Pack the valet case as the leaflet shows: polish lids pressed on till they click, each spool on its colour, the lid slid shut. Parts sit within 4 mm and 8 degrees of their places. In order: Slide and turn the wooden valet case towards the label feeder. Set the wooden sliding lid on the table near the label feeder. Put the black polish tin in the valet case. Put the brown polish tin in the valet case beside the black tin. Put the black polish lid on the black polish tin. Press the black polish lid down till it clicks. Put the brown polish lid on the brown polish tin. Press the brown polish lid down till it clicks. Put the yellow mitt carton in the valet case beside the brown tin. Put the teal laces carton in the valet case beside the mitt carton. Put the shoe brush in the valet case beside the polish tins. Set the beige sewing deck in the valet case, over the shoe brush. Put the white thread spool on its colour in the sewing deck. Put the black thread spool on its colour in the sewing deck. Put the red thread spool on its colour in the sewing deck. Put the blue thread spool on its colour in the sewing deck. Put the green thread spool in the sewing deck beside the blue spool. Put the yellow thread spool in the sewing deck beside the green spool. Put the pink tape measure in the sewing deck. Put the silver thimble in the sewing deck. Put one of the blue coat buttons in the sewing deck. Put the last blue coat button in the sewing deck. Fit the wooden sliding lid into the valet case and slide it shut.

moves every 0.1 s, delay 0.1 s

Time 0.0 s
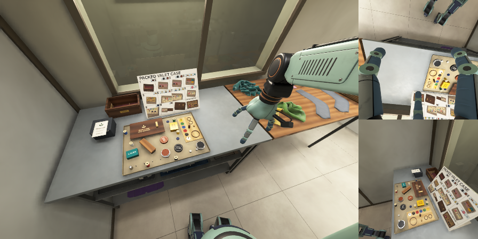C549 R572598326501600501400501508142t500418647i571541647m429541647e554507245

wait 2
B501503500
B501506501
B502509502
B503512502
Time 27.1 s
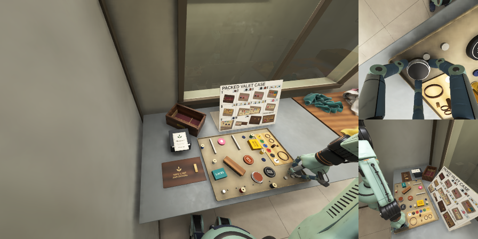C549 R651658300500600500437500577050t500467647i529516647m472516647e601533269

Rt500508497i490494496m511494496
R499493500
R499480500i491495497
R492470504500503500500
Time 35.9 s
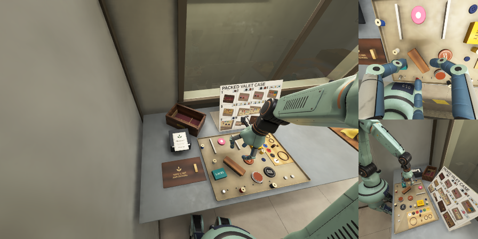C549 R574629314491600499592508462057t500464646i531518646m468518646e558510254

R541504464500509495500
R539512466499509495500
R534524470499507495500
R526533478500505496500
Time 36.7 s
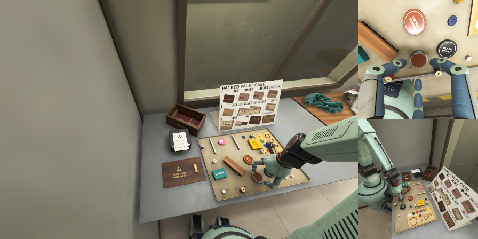C549 R598647293499600500585501448057t500464646i531518646m468518646e567512256

hold
hold
hold
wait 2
R500507501t500496500i503502500m497502500
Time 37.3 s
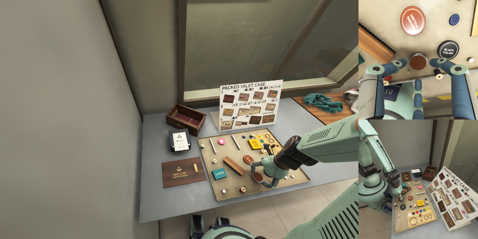C549 R598650293501600500585499448057t500464646i531518646m468518646e568513258

R500513502
R500515502500500501500t500497500
R500515501
R500513500
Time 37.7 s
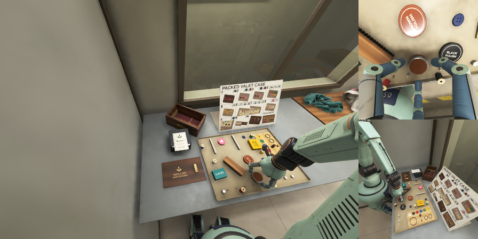C549 R598654294500600500585500448063t500460646i534520646m466520646e571515262

R500510500
R500505500
R500502500
hold
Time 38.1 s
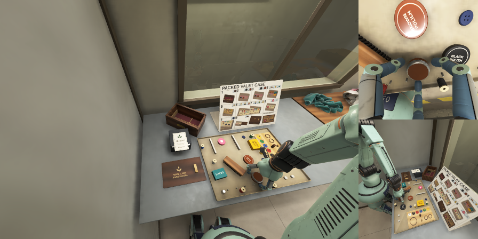C549 R598659294500600500585500448064t500460646i534520646m465520646e573518266

hold
Rt500505500i496498500m504498500
hold
Ri496498500m504498500
Rt500505500i496498500m504498500
Rt500505500i496498500m504498500
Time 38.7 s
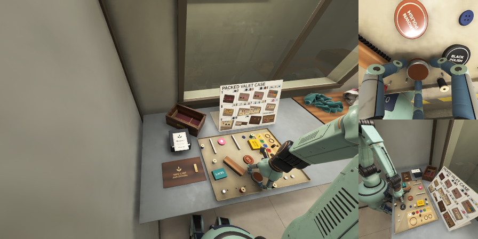C549 R598659294500600500585500448056t500465646i531518646m469518646e573518266

Ri496498500m504498500
Rt500499500i496497500m500499500
Rt500502499i497498499m503498499
Rt500506498i493496497m508495497
Rt500509498i491495497m511494497
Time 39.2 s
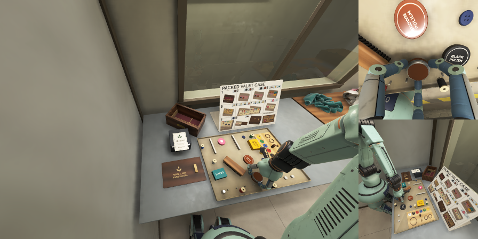C549 R598659294500600500585500448050t500467646i528516647m471517647e573518266

R500498500
R500487500t500508498
R499473501
R495461504m509494497
